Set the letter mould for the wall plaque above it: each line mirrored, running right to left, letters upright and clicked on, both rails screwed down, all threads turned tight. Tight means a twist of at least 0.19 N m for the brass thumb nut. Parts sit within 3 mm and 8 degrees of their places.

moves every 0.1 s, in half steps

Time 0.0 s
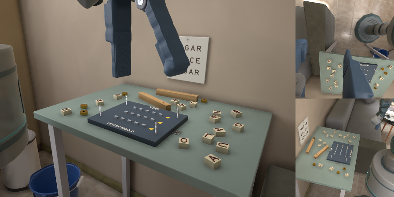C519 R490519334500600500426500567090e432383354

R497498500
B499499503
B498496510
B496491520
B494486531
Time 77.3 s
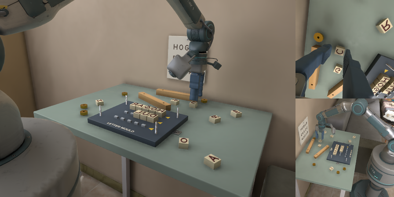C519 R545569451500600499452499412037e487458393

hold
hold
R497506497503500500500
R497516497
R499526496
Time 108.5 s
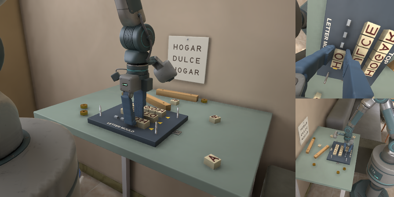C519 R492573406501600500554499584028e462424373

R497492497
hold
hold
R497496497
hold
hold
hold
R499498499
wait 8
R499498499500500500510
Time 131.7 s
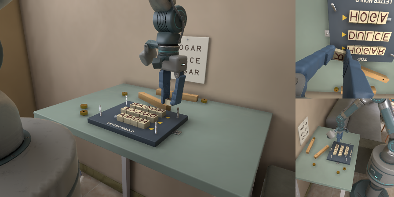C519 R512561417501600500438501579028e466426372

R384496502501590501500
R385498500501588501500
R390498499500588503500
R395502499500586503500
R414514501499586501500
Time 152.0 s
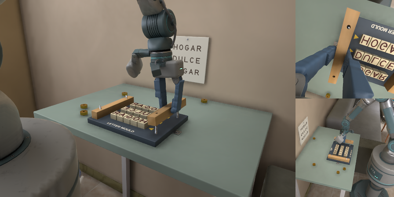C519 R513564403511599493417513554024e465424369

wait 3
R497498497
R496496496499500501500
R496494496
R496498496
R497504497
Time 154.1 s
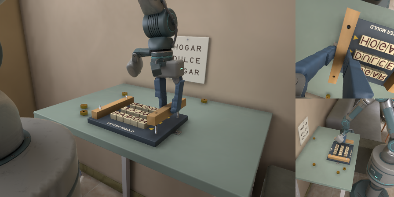C519 R513564403509599492417512554024e465424369

R497510497
R499512496
R499498499500500500500
hold
hold
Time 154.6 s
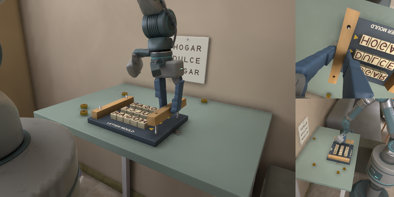C519 R513564403510599493417513555024e465424369

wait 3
R499498496499500501500
R499496496
R499496499499498501500
R499500499
R499504499
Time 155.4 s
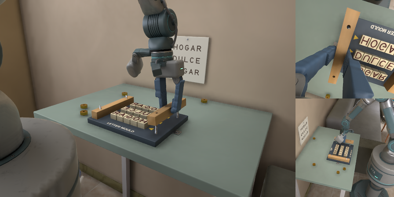C519 R513564403510599492417512554024e465424369

R497510497
R497514497
R499498499500500500500
R499498499499500501500
hold
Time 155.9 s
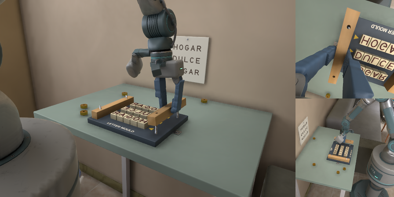C519 R513564403510599492417513554024e465424369

hold
hold
hold
R496494496501500507500
R494492497506500511500
R496490499510500516500
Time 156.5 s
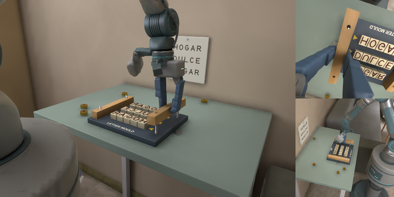C519 R513563403506600493416509554024e466424368

R496490499510500516500
hold
R497496500503500503500
hold
hold
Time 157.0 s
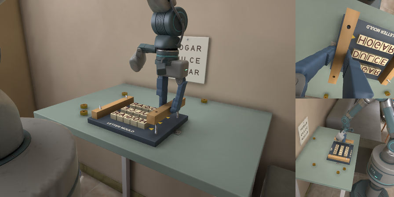C519 R512563403499600498416500554024e468424367

R500496497
hold
hold
R500496497
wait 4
R499498499501502499500
R499500499
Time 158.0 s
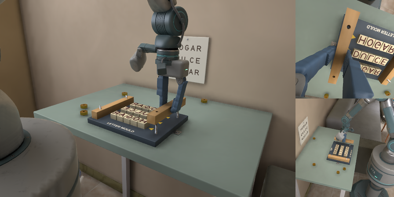C519 R512562403499600498416500554024e468424366

R499504499
R500508497
R500510497
R499510499
R499508499
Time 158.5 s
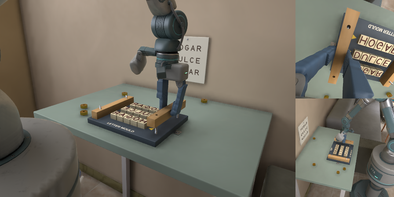C519 R512565403500600498416500555024e469425367

R499508499
R500510497
R499510499
R499510499
R499508499
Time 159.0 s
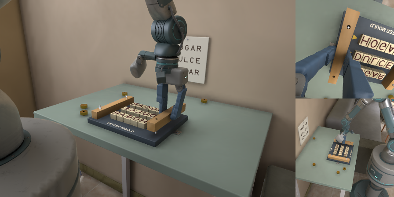C519 R512568403500600498416500555024e471426369

R499508496
R499508496
R499510499
R499510499
R499510499
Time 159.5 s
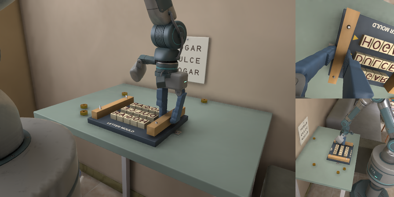C519 R512571403500600498416500555024e472428370

R499508499
R499506499
R499502499
hold
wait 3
R499498496500500500510
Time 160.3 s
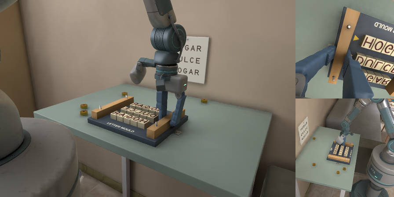C519 R512573403500600499416501555024e473429371

R499500496500500500509
hold
R499498499
hold
hold
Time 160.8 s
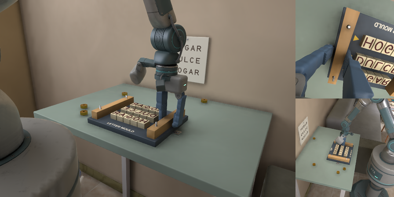C519 R512573403500600499416500555033e473429371

R501490501
R506476509500498500500
R515460527503498500500
R535446553506496500500
R551448578508494500500
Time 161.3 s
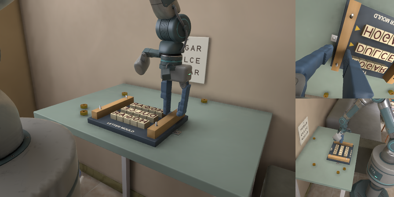C519 R517565411500600501415499553033e471428370

R565468595513492499500
R570490605516494499500
R572498608521494499500
R574498610523494497500
R575496608524496496500
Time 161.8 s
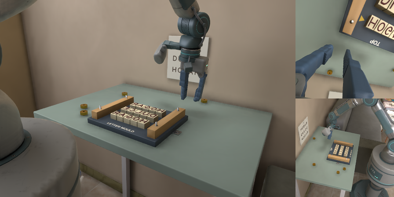C519 R535563438500599515412492547033e479437378

R575498608524496496500
R575498608523496497500
R571506604518496496500
R564520594516498496500
R549528573511498497500
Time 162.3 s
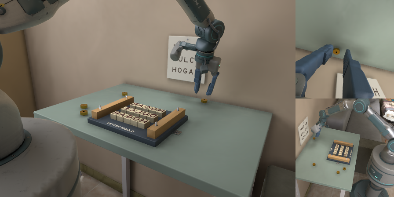C519 R553565465501596530411487543033e489455388

R532526544
R515516521
hold
hold
R499496496501500499500
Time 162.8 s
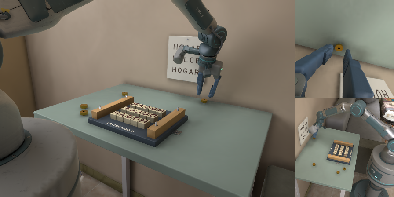C519 R556569469501595531411487543033e493464392

hold
R499498499
R500506500
R500516503
R503526503
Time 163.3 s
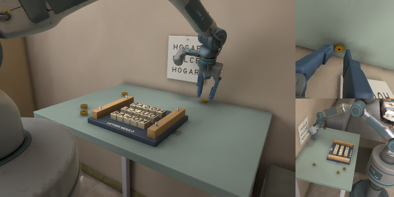C519 R556571470501595532410487543033e493465392

R503528506
R504524504
R501518504
R501510501
R501504499
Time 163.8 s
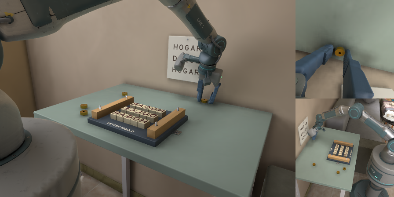C519 R557577471501595532410487543033e494470394

R500500497
hold
R499498499501500499480
hold
hold
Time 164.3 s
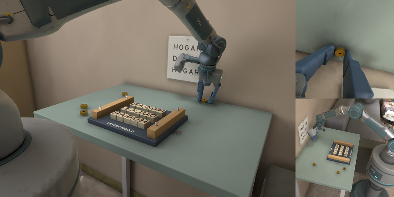C519 R557577471502595532410487542026e495470394

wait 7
R497496497
hold
hold
hold
R494482494497486497500
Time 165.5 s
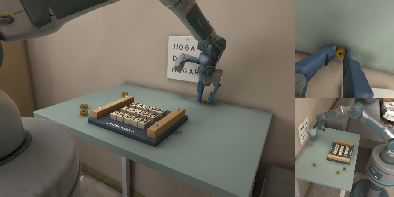C519 R557577471501595532410487542025e494470394

R490464484493468493500
R481434466486438489500
R467414443479412484500
R454416419478396486500
R443436402477390488500
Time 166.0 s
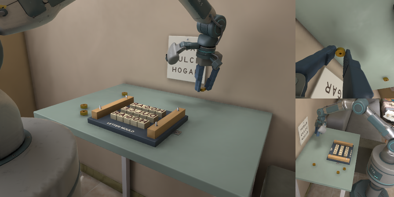C519 R550561459496598518403500478025e490458390

R440466390479388496500
R439486389480388500500
R439496389482390504500
R438498390483390508500
R438496390486392514500
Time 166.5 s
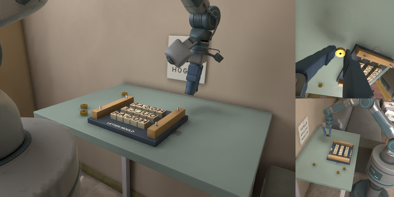C519 R535558432488599495464491407025e484444382

R440500393487392518500
R447504406488392523500
R457512425491398525500
R474512450494422523500
R486508472496452516500
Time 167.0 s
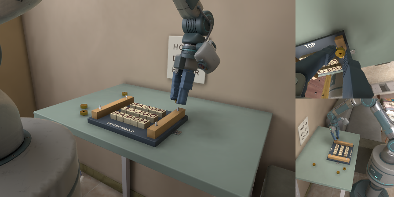C519 R525560414481595476544486411025e481440380

R493502487499478507500
hold
hold
R499498496500500500500
hold
R500500497
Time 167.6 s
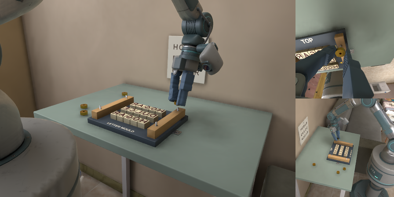C519 R525561413481595474550486414025e482440380

R500502497499500499500
R500506497
R499508499
R499510499500498500500
R499510499
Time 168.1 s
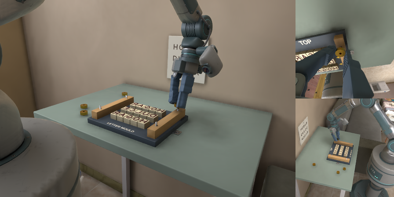C519 R525563413482595473550485415025e482442381

R499510499
R499508499
R497504497
hold
hold
R497500497500500500510
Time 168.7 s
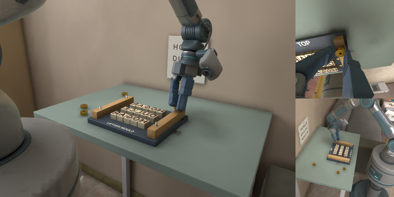C519 R525565413482595473551486415025e483443382

R497500497500500500509
hold
hold
R499498499504500496500
R501498496511500489500
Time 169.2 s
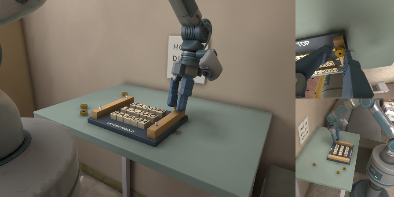C519 R525565413482595474551486415035e483442382

R504498496519500482500
R506498497520500478500
R504500499520500478500
R503500500520500478500
R501498501516498482500
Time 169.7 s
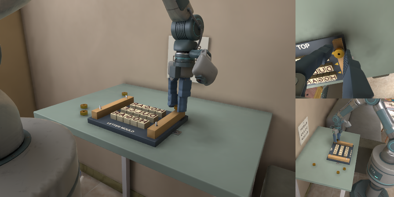C519 R526566413499599490549491413035e477434376

R500496503
R497498503503500497500
hold
R499498499
hold
R499496499500500500480
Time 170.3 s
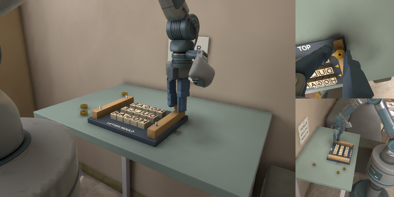C519 R526566413504600494549493413035e475432375

hold
hold
R500498497
hold
hold
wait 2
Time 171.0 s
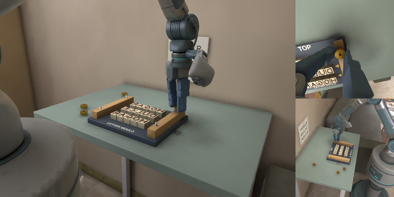C519 R526566414504600493549492413026e475432375

R493498496501548499500
R489498494501596499500
R484498496501622501500
R484498498501624501500
R484498501501624501500
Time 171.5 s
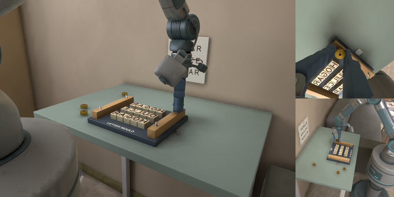C519 R524566413499600493476493403025e476432375

R486498506501624501500
R487498507501624501500
R490498510501626501500
R494498511501624501500
R497498511503618500500
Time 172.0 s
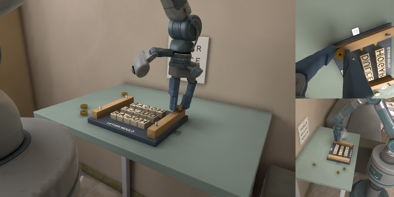C519 R521566416493600497403493476025e476433375

R497498508501592499500
R500498506500564500500
R500498503500546500500
R500498503501540499500
R500498503501540499500
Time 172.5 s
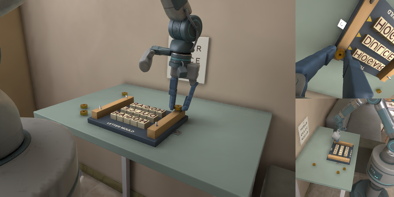C519 R521566418493600502406493534025e476432374

R500498503500546500500
R504498504500572500500
R507498507501602499500
R511498506501620499500
R513498504501624499500
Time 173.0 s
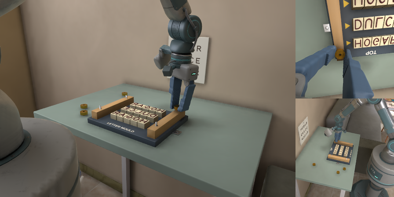C519 R523566420496600506452493587025e476432374

R514498500501624499500
R514498497500624500500
R514498494500624500500
R511498492501624499500
R511498489501624499500
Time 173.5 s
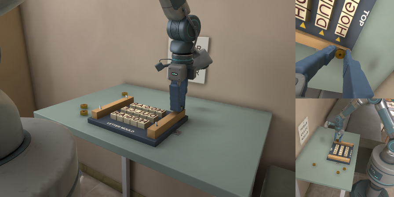C519 R526566419504600506555493583025e475432374

R509498486500624500500
R507498485499624499500
R503498483499624499500
R500498483500624500500
R497498483500618500500
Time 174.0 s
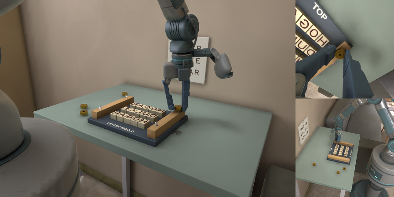C519 R528566416507600500599493490025e475432374

R496498487500588500500
R497498491500552500510
R497498494500522500509
hold
R500498497
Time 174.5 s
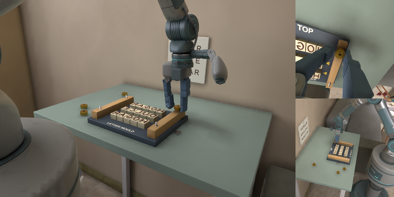C519 R528566415506600497585493448036e475432374

hold
hold
hold
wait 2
R503496503499452499500
R506496509499404499500
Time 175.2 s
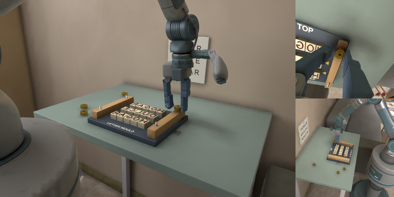C519 R528566415507600497590493458035e475432374

R506496514500378500500
R501498516500376500500
R494498514500376500500
R490496513501376499500
R489496511503376500500
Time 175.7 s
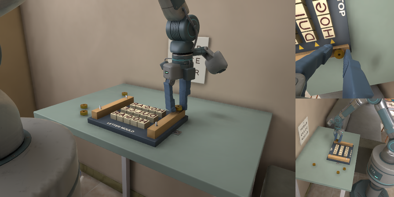C519 R528566419506600503580493560035e475432374

R486496508501376501500
R483498505500376500500
R482498504500376500500
R480498500501376501500
R480498494501376501500
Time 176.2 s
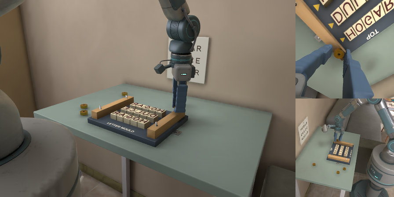C519 R524566421499600506485494599035e476432374

R482496490501376501500
R485496487500376500500
R487496484500376500500
R490498482500376500500
R493498482500376500500
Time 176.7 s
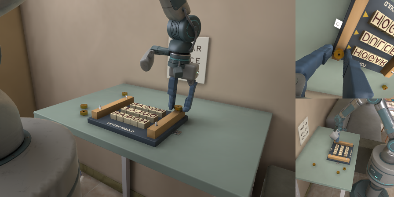C519 R521566418494600502406493532035e476432374

R497498480500376500500
R502498482499376501500
R506498480497376500500
R509498483499376499500
R510496485500376500500
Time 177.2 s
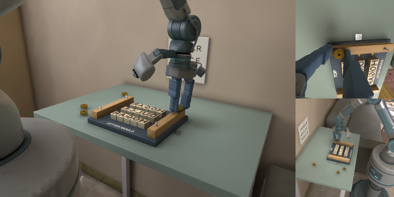C519 R522566414495600495428493431035e476432374

R514496489500376500500
R516496493499376499500
R516498496499376499500
R514498500500382500500
R510498502500414500500
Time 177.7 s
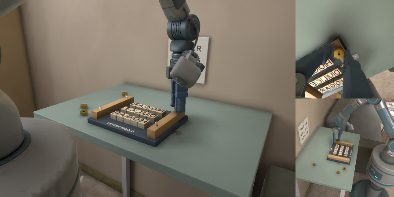C519 R526566412502600493527493404035e476432375

R504496504501450499480
R500496503500478497500
hold
R500498497500500500500
hold
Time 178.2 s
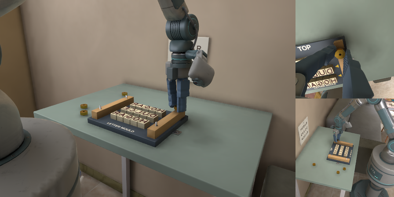C519 R526566413504600493549492413026e475432375

hold
R493498496500550500500
R489498494500598500500
R484498496500624500500
R484498498500624500500
